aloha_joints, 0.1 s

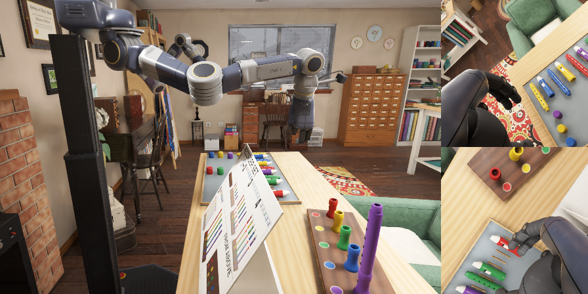R joints 41 75 -57 40 69 -96 103, 624 -355 290, 24 73 -64, -21 -60 -77, 54, tips 15 12 124, 24 81 126, 6 81 125, -10 40 66, -21 39 60. L joints 62 67 -49 115 69 -100 16, 444 248 420, 0 0 -100, -94 34 0, 50, tips 15 -14 124, 24 -80 126, 6 -79 125, -10 -40 66, -21 -39 60. Torso joints 771. Base. Camera 128 -1125 496, 26 92 -29, 96 -27 -1
[1.078, 1.175, -0.861, 2.014, 1.206, -1.740, 0.272, 0.52, 0.015, -0.014, 0.124, 0.024, -0.080, 0.126, 0.006, -0.079, 0.125, -0.010, -0.040, 0.066, -0.021, -0.039, 0.060, 0.711, 1.317, -0.993, 0.700, 1.197, -1.680, 1.795, 0.56, 0.015, 0.012, 0.124, 0.024, 0.081, 0.126, 0.006, 0.081, 0.125, -0.010, 0.040, 0.066, -0.021, 0.039, 0.060, 0.771, 0.000, 0.000, 0.000]

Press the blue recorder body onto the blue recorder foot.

[1.072, 1.192, -0.848, 2.008, 1.220, -1.749, 0.278, 0.52, 0.015, -0.015, 0.124, 0.024, -0.080, 0.126, 0.006, -0.079, 0.125, -0.010, -0.040, 0.066, -0.021, -0.039, 0.060, 0.710, 1.323, -0.982, 0.701, 1.192, -1.692, 1.798, 0.56, 0.015, 0.012, 0.124, 0.024, 0.081, 0.126, 0.006, 0.081, 0.125, -0.010, 0.040, 0.065, -0.021, 0.039, 0.060, 0.744, 0.000, 0.000, 0.000]
